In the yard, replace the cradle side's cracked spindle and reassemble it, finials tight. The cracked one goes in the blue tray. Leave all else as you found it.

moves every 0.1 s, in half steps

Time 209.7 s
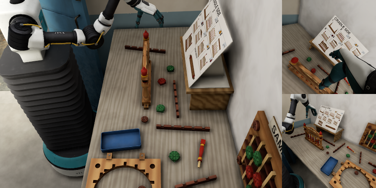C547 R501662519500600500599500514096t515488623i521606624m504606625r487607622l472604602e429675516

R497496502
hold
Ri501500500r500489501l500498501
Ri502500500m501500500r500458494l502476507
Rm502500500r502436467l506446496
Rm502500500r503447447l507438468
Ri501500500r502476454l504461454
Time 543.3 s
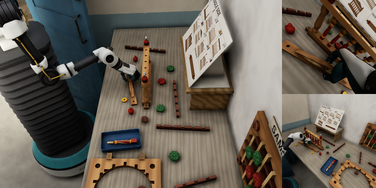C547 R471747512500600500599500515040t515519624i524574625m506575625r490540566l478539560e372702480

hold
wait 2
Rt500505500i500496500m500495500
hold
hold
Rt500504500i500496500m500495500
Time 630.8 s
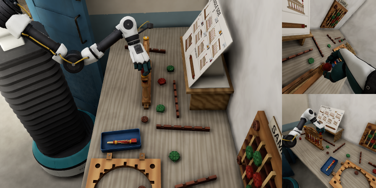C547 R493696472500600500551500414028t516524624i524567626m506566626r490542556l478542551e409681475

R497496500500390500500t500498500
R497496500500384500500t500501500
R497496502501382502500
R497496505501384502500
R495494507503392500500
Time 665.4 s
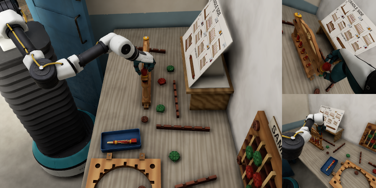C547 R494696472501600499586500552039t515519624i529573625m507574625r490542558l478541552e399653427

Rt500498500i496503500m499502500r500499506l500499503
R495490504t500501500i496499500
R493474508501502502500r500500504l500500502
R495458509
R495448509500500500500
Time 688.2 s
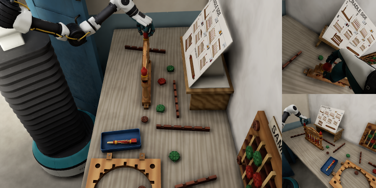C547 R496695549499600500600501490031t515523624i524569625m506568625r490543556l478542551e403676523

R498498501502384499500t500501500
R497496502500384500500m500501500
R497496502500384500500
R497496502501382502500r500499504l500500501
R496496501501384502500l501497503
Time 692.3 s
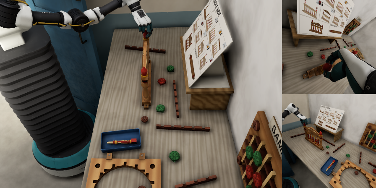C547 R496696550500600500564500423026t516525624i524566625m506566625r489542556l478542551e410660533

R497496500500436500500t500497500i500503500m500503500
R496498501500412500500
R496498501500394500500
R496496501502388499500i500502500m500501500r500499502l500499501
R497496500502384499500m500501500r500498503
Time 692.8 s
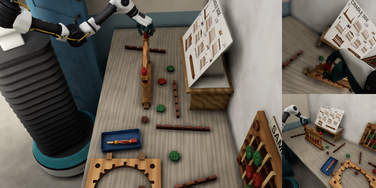C547 R496696549500600500600500497031t515523624i524570625m506569625r490542557l478541551e403676524

R498496501502382499500
R497496502500384500500t500501500l501500501
R497496502500384500500r500500502l501500501
R497496502501382502500l501499505
R497496502502384503500r500501504
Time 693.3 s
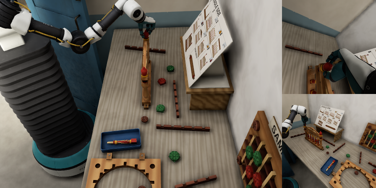C547 R496696549500600498553501584031t516524624i524570625m506569625r490541560l478540554e412675508

R496494501504398502500r500501504l500499503
R496492501503416500500l500500502
R496494501501430502500r500500502l500500502
R496494501501440502500r500500502
R496494501501462502500l501500502
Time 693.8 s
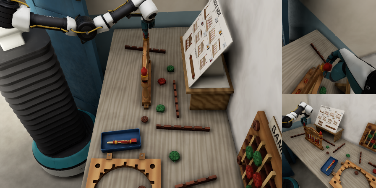C547 R496696550500600500489500599031t516524624i524570625m506569625r490541565l478540558e425656508

R496496501500484500500r500499501
hold
Rr500499501
hold
R496496501500502500500t499505500i500495500m500496500
R496496501500504500500
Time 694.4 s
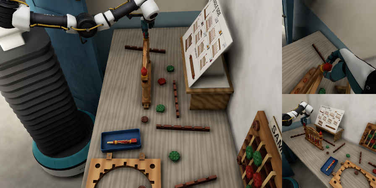C547 R496696550500600500486500599028t515525625i524568626m506568625r490540566l479540559e426653509

R496496501500512500500t500502500i500495500m500496500
R496496501500526500500t500500499i500494500m500501500
R497496500500546500500t501506498i500498499m500498499
R497496500499568498500t501511498i499497499m500496499r500500498l500500498
R497496500499584498500t501514497i499496498m500495498r500500497
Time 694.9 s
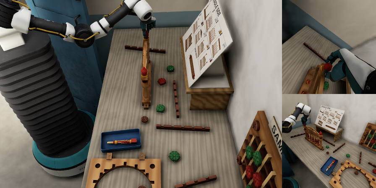C547 R496696550500600499524501597025t515527624i524566626m506568625r490540565l479540558e420665506

R497496500502592499500t501510498l501500497
R498498501502598499500t501510498i499494498m500494498r500500497
R498496501500600500500t501511497r500500497l501501498
R497496500499600498500l500500498
R499496498499600498500r500500497l500500498
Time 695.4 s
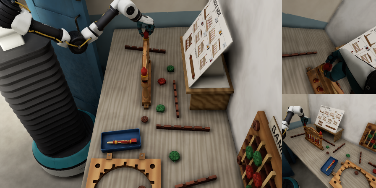C547 R496696550500600501590500543024t515527624i524566625m506568625r490540561l479540555e407679513

R499496498497600500500t501510498l500500498
R499496498498600501500t501508499r500501497l500501498
R499496498499600498500t500507499i499495499m500496499l500501498
R498496497499600498500r500501498l500501498
R496496498497598500500t500508498r500501498
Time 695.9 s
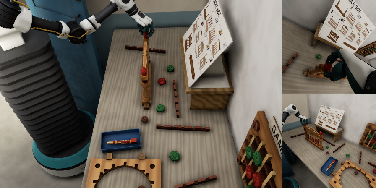C547 R496696550500600501590501457025t515526625i524566625m506566625r490541558l478541552e404673527

R497498500497592500500t501510498l500501499
R497498500499584498500r500501499
R496496498499556498500t502511497i498494498m500496498r500502499
R496496498500524500500t502513497
hold
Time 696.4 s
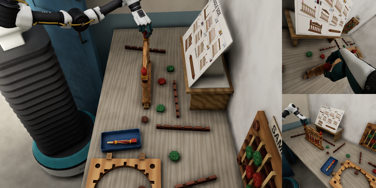C547 R496696550500600500559500419024t515526624i524566625m506566625r490543556l478542551e410659534

Ri499494499
R496496498500500500500
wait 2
R497496500500480500500t501508498i499496499m500498499
R497496500500458500500t500501500i500499500m500499500
R497498500500430500500t500498500i500502500m500502500
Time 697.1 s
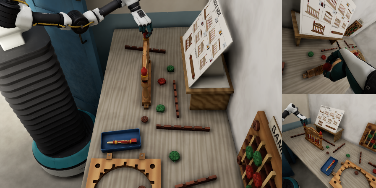C547 R496696549500600500568500427025t516526625i524566626m506566624r490543556l478542551e408663532

R497498500500406500500t499497500i500503500m500504500
R496498501500392500500
R496496501502386499500m500501500
R497496502502386499500i500501500r500499501l500499501
R498496501500384500500
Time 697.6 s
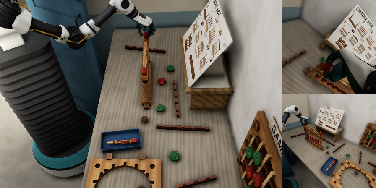C547 R496696549500600500599500511031t515523625i524570626m506569624r490543556l478542551e403678520

R497496502500384500500
R497496502501384502500
R497494502501384502500r500500501l501500501
R496494501503386500500
R496494501504400502500r500500501
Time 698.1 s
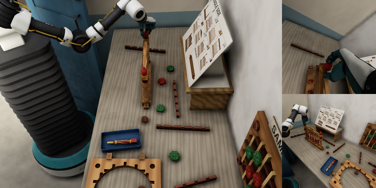C547 R496696549501600499541501591032t515523625i524570626m506569625r490542558l478541553e416672506

R496494501504418502500
R497494502501430502500
R496496501500444500500
R496494501500466500500m500501501r500500502l500499502
Rt500501500r500498503
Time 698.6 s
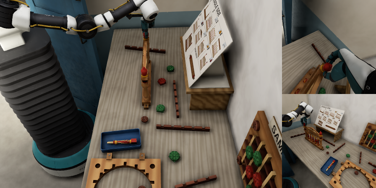C547 R496696550500600500486500599032t515523625i524570626m506569625r490542558l479541553e426654509

Rr500497504l501498503
R494496499r500498504l501498503
Rr500499503
Rl500500502
Rt499503500i500497500m500497500r500501503l500501503
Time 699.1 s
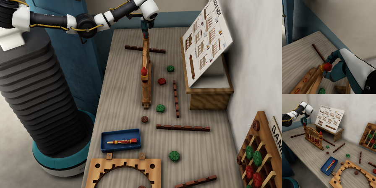C547 R496696550500600500486500599031t516524625i524570626m506570625r491539564l479538558e426653509

R496496501500502500500t499506500i500494500m500495500
R496496501500504500500m500495500
R497496500500514500500t500501500i500494500m500499500
R497496500500528500500t501505499i499498499m500498499
R497498500500550500500t501510498i499496499m500496498r500500498l500500498
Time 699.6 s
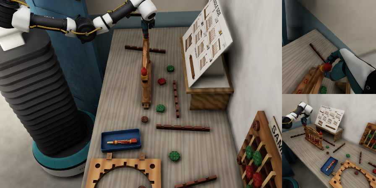C547 R496696550500600500500500600026t515525625i524566626m506567626r491540566l479539560e424658508

R497498500500572500500t501512497i499496498m500495498r500500497
R496498501500586500500t501510497l501500497
R496496501499594498500t502511497i499494498m500494498r500500497l501500497
R497496502499600498500t502511497r499500497
R497496500499600498500i499493498l500500498
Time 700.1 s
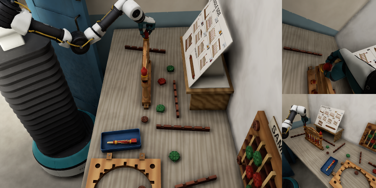C547 R496696550500600500572500570024t514527624i524566625m506567625r490540561l479539556e412676508

R497496500500600500500r500500497l500500498
R497496500500600500500l500500498
R497496500499600498500r500501497l500501498
R497496500497600500500
R497496500497600500500r500501498l500501498
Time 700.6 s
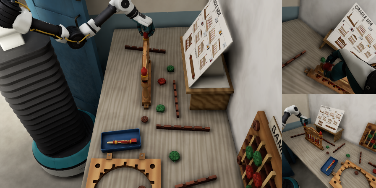C547 R496696550500600501599501488024t515527624i525566625m507567625r490541558l479540553e403677522

R497496500497602500500
R499496498499598498500
R499496498500592500500r499501499l500501499
R498494497500580500500
R496494498499550498500
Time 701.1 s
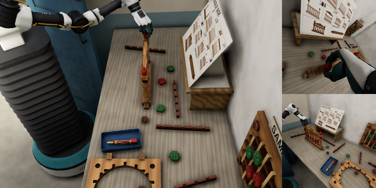C547 R496696550500600500561500421024t515526624i525565625m506566625r490542557l478542551e409662533

Rt502513497r500501499
hold
hold
R497496500501480502500t501507498i499497499m500498499
R497496500501458502500t499500500i500499500m500501500
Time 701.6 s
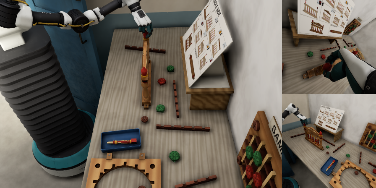C547 R496696549500600500565500424025t517525624i524566625m506566625r490543556l478542551e409661533

R497496500500430500500t499498500i500502500m500503500
R496496501500408500500t499497500i500503500m500504500
R496498501500392500500
R497496500502388499500t499499500m500501500
R497496502502384499500
